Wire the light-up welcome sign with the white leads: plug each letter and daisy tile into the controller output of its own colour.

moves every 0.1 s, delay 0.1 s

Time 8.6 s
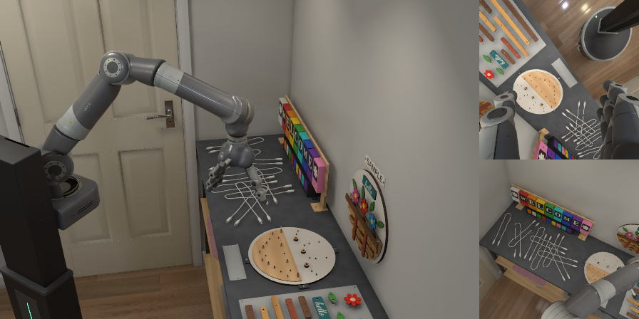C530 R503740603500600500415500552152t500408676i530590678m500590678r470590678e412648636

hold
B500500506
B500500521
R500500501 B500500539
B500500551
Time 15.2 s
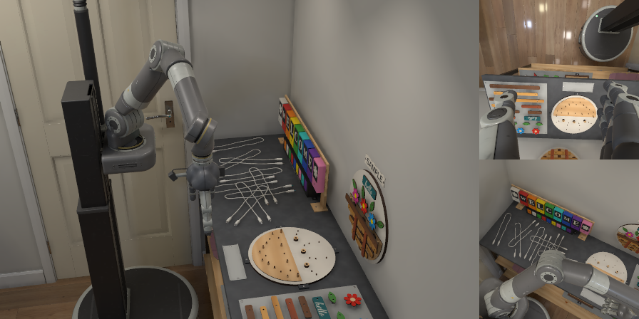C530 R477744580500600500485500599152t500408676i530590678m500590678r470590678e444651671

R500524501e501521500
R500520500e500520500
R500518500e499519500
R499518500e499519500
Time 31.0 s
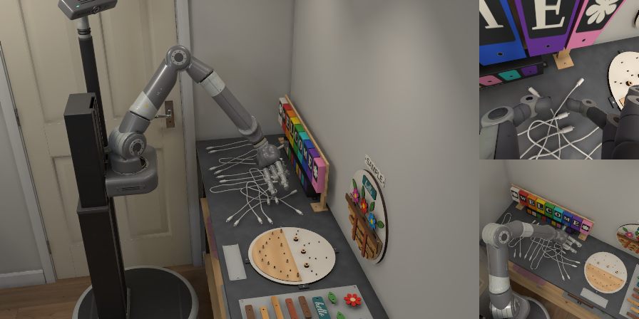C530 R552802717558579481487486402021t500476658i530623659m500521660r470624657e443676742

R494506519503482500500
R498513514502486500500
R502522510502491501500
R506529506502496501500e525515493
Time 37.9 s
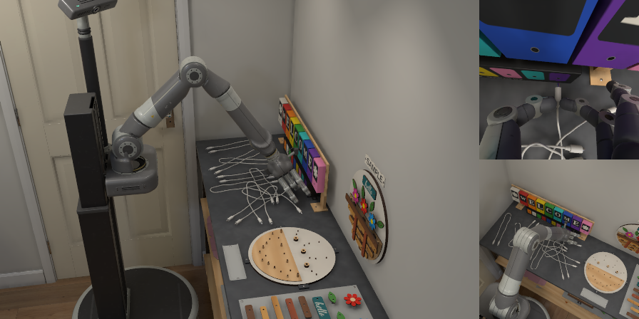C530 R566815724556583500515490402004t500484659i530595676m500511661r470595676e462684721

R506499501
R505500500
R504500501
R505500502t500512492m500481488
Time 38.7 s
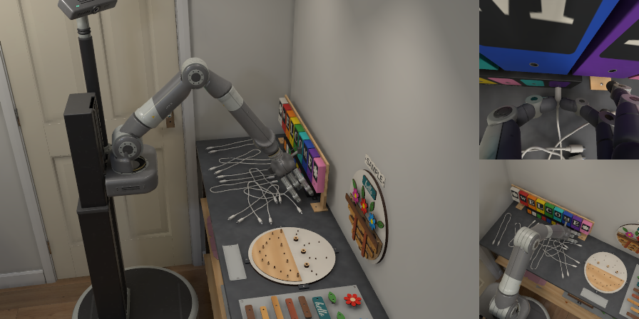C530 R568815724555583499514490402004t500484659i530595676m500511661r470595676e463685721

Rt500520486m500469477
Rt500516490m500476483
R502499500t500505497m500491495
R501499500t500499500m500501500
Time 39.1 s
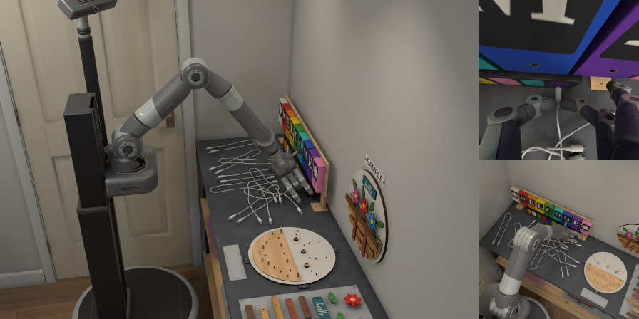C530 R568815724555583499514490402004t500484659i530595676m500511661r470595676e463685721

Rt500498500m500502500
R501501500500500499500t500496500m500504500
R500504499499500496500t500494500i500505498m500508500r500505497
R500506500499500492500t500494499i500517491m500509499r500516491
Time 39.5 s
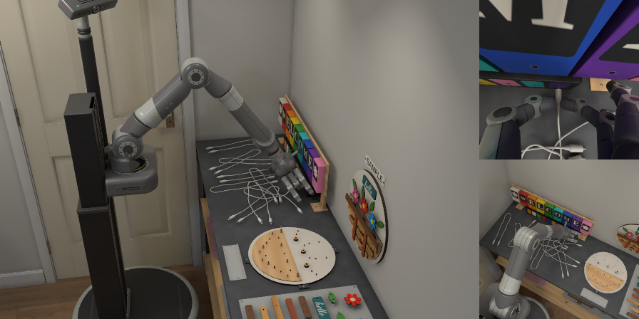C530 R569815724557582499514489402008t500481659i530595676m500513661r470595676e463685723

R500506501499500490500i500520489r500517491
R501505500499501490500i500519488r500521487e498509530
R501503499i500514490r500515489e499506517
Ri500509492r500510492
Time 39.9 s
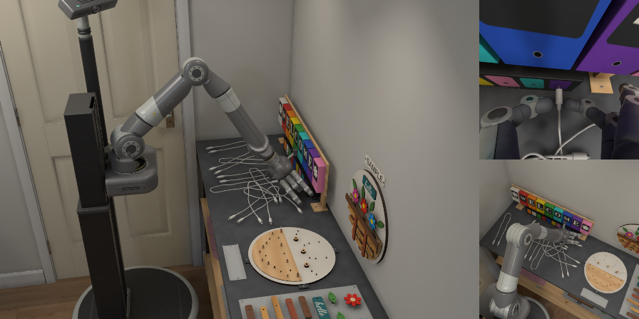C530 R569818725566575498513487402020t500477658i530615665m500521660r470613666e463688733

Ri500505495r500505495
Ri500504496r500503497
R499500501t500505500i500505496m500496500r500502498
Rm500495500
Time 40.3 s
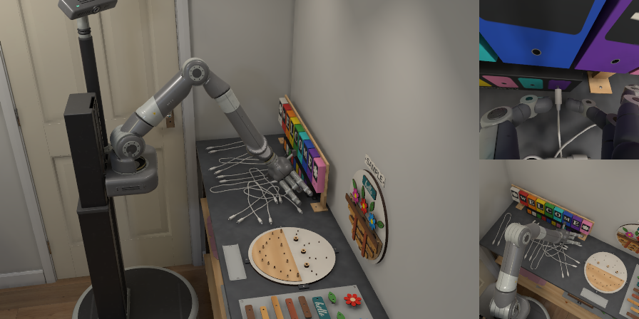C530 R569818724567574498512486402021t500476658i530620661m500521660r470623658e462689735

R500500500m500495500
Rt500504500m500495500
Rm500495500
Rt500503500m500495500
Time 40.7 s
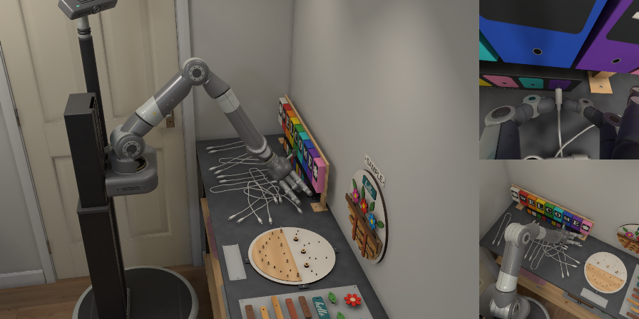C530 R569818724567574498512486402011t500481658i530624657m500516660r470624657e462689735

Rt500504500m500499500
Rt500505497i500498501m500489494r500497503
Rt500512492i500495504m500479486r500495505
Rt500517488i500493506m500471478r500493506
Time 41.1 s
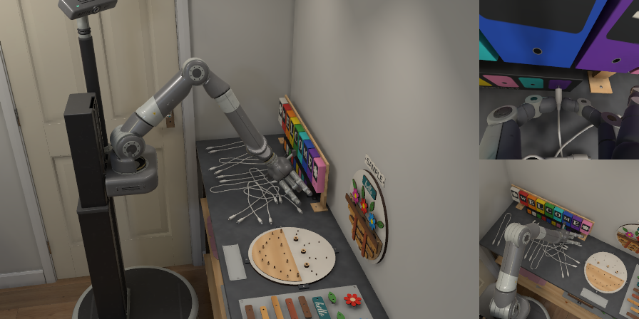C530 R569818724567574498512486402006t500484658i530624658m500513661r470624657e462689735

R500500499i500492506m500473480r500492506
Rt500519488i500492506m500471479r500492506
Ri500492506r500492506
Ri500492505r500492505
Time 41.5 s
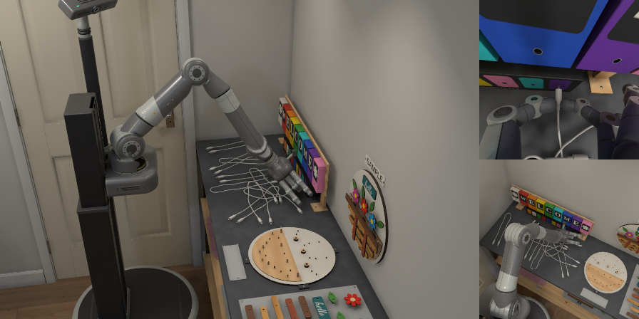C530 R569818724567574498512486402004t500484658i530615665m500512660r470615665e462689735

Ri500492505r500492505
Ri500508494r500509493
Ri500517488r500517487
Ri500516488r500517487
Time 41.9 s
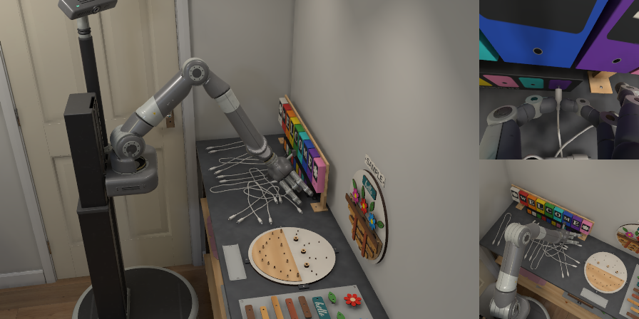C530 R569818724567574498512486402004t500484658i530609669m500512660r470609669e462689735

Ri500510492r500510492
hold
hold
hold
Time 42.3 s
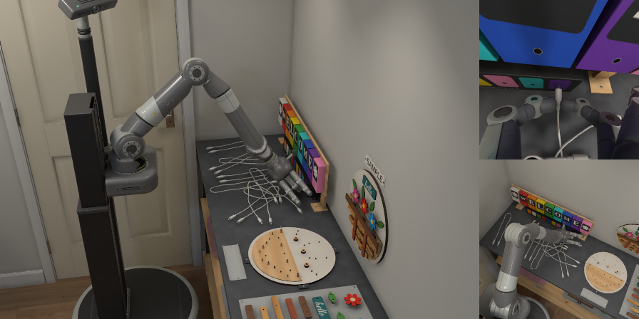C530 R569818724567574498512486402004t500484658i530626656m500512660r470626656e462689735

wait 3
R501499499
R502499499
R505499500500500499500
R508498500
R511497501
R513497501
R512498501
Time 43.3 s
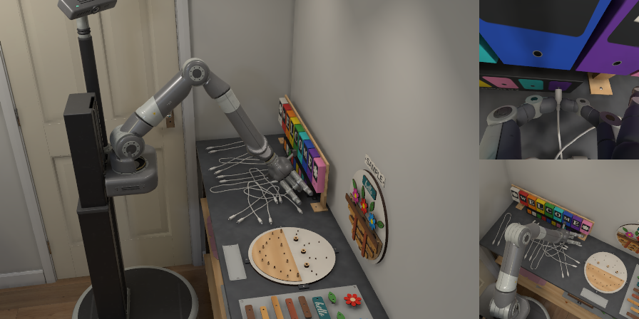C530 R570818724567574498512486402004t500484658i530626656m500512660r470626656e463689735

R507501500
R504501500
R503501499
hold
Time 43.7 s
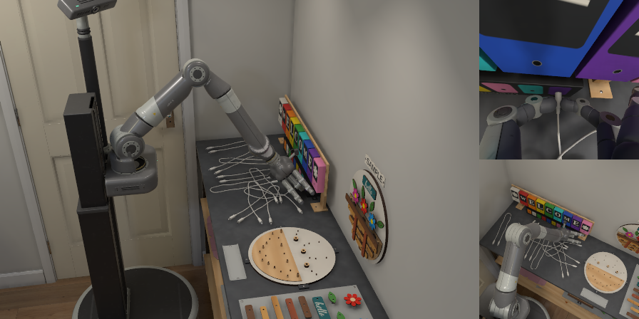C530 R572817725568573498512486402004t500484658i530626656m500512660r470626656e463690735

hold
R505497500
R506495500
R506497500
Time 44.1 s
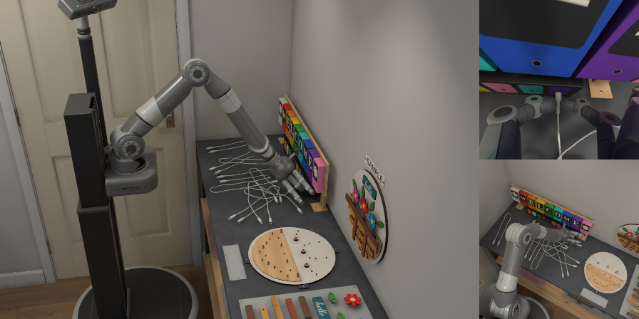C530 R572817725567574498512486402004t500484658i530626656m500511660r470626656e463689734

R506500500
R503501500
R502500500
hold
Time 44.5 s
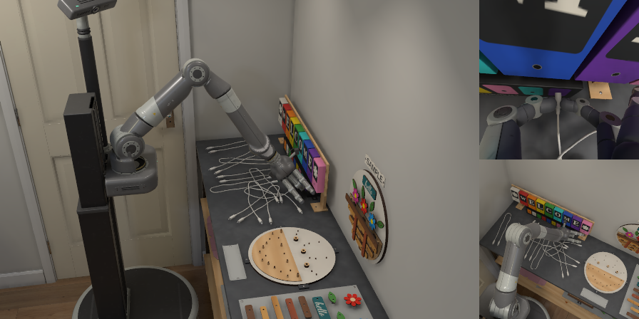C530 R572817725568574498512486402004t500484658i530626656m500511660r470626656e463689734

hold
R501500500t500510494m500484490
R500499500t500500501m500499500
Rt500498500m500501500
R499499500t500497500m500503500
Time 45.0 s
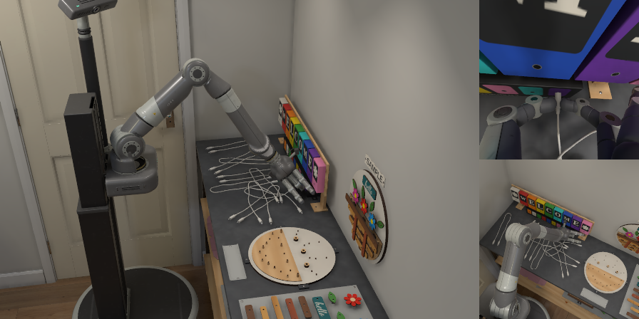C530 R572816725568574498512486402004t500484658i530626656m500511660r470626656e463689734

R493495499500500501500t500496500m500504500
R486489498500500502500t500493499m500508500
R479484497499500505500t500495499i500499501m500507500r500499501
R475483497499501507500
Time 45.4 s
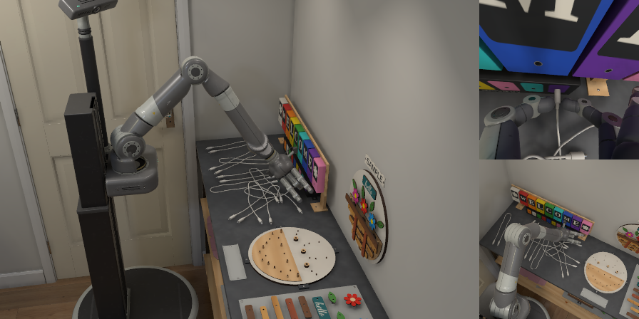C530 R569814724567574498512486402013t500479658i530626656m500516660r470626656e460686733

R470482500499501509500t500499500
R466482505499499509500m500501500
R463484514500497507500
R462487523500496505500
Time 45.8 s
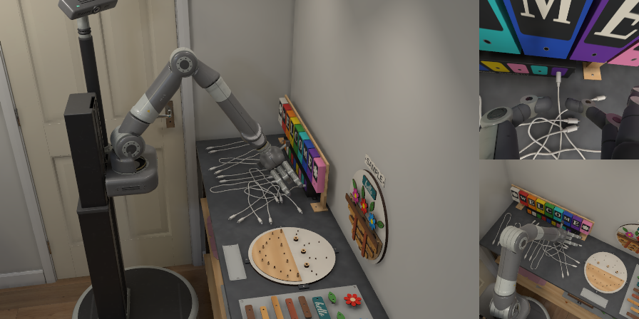C530 R556806725558581496514486402021t500476658i530625656m500520660r470625657e450676728

R462490534501493501500t500501500
R463494541502491498500
R467498539502492497500
R473503535502493497500
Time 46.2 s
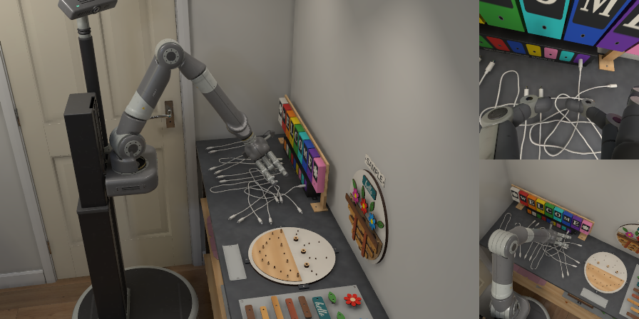C530 R539802739557582503523488404021t500477658i530625657m500521660r470625657e437668731

R481510529502494498500
R489517521502496498500e502508520
R498525513501498499500
R503529507
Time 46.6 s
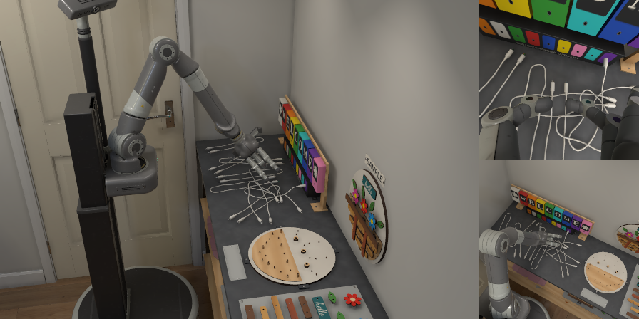C530 R531805751560580511531489406020t500477658i530625657m500521660r470625657e433669739

R504519503
hold
R499499500
hold
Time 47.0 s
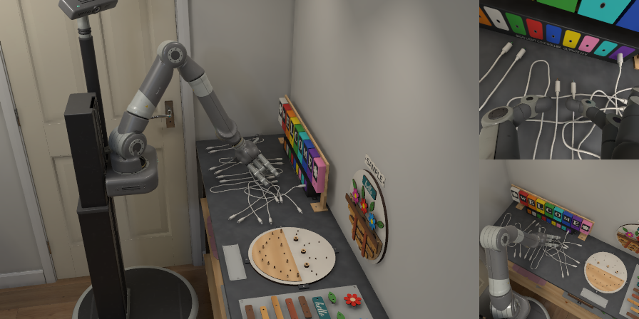C530 R532814754560580511532489406020t500477658i530625657m500521660r470625657e439674745

R502502499
R509509499
R517517499
R518519499
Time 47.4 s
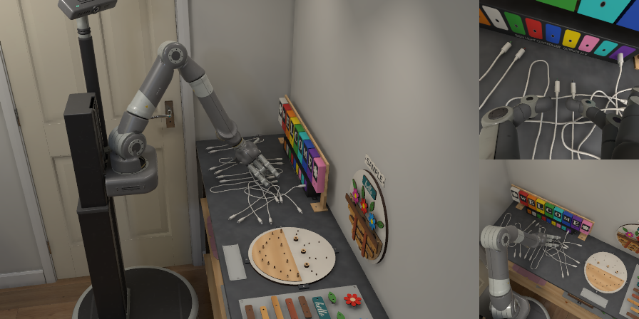C530 R533815753560579511532489406020t500477658i530625657m500521660r470625657e441676745

R512517500
R506514502
R502513504
R500508503
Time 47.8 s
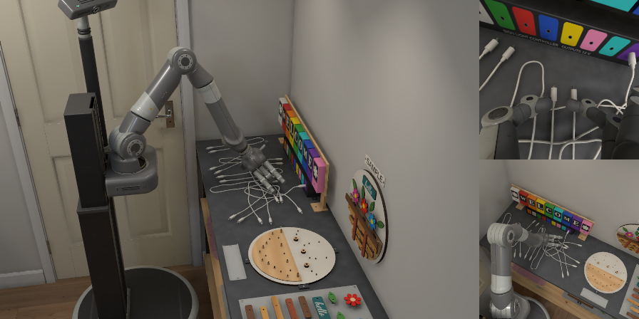C530 R539824754560580511532489406020t500477658i530625657m500521660r470626656e449683748

Rr500498501
R500502502t500499501r500497502
R500502502500499500500
Rt500498501r500497503
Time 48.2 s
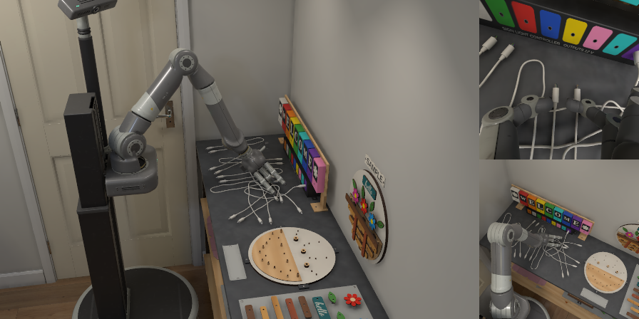C530 R539825754560580511532489406019t500478657i530625657m500521660r470626655e449683748

hold
hold
Rt500497502r500496503
hold
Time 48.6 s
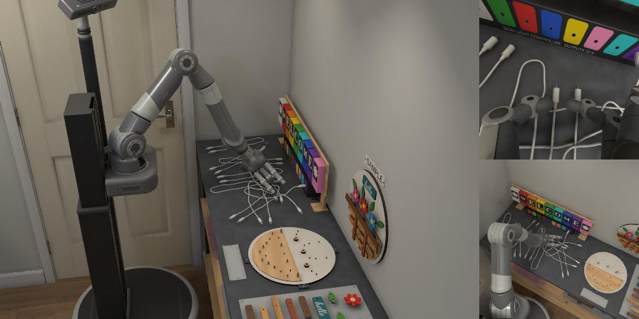C530 R539825754560580511532489406019t500478657i530625657m500521660r470626656e450683748

Rr500497503
Rt500496502r500497503
hold
Rt500500501m500498500r500498502
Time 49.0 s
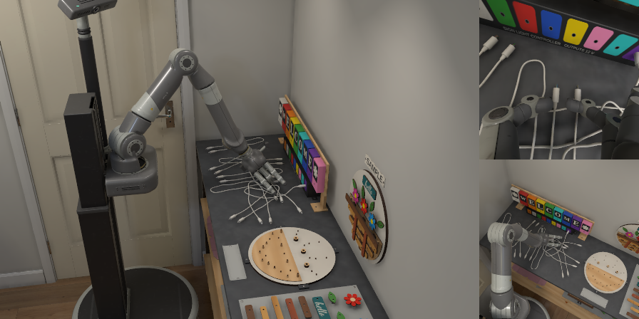C530 R539825754560580511532489406019t500478657i530625657m500521660r470625657e450683748

Rt500504501m500495500r500499501
Rt500505500r500499500
Rm500495500r500499501
R500502498t500504500m500495500r500499501
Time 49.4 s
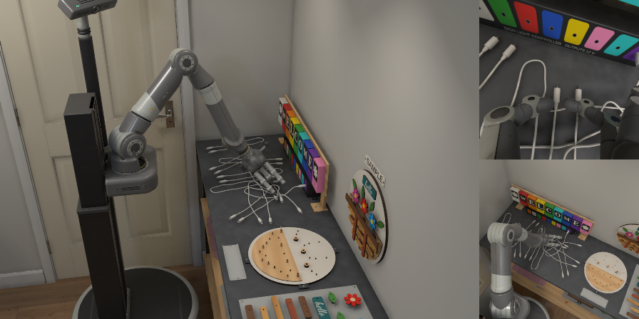C530 R539825755560580511533489406013t500480658i530625657m500517660r470626656e449683748

Rm500495500
Rt500504500m500495500
Rt500504500m500495500
Rt500504500m500495500
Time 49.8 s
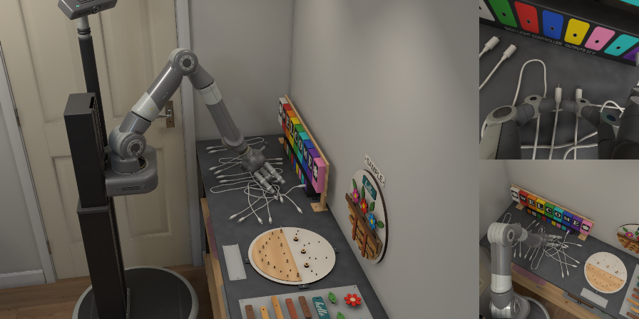C530 R539825755560579512533489406005t500483658i530625657m500511660r470626656e449683748

Rt500506497i500498502m500491495r500497503
Rt500513492i500495504m500479486r500493506
Rt500520486i500491507m500470476r500493506
Ri500492506m500469476r500493506
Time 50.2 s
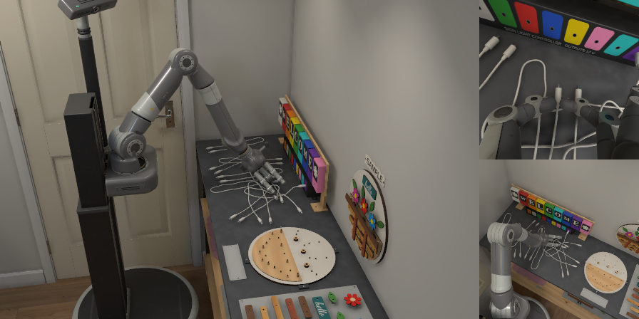C530 R539824755560579511533489406004t500484659i530623659m500511661r470625657e449683748

R500498500t500521486i500492506r500493506
R500494500501500500500i500492506r500493506
R500490501i500492505r500492506
R500488501i500492505m500468476r500492506
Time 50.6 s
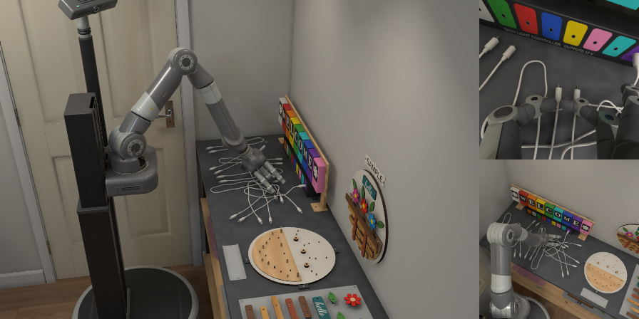C530 R539823754560579511532489406003t500484659i530611667m500511661r470619662e448682747

R500488500t500519487i500492505m500471479r500492506
R500489499t500516490i500492505m500476484r500492505
R500493499t500512493i500492504m500481488r500492505
R500497500t500511493i500492504m500483489r500492505
